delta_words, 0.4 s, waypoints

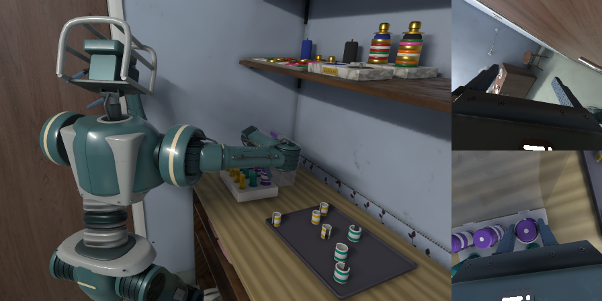R 191 565 1183, 41 90 13, 32 0 -95, 44. L -564 215 1145, -87 44 -22, 35 87 36, 110. Base. Camera 667, 0 36 93, 100 -1 0

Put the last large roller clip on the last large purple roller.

R down 19 tipaway 0 open 15 L right 0
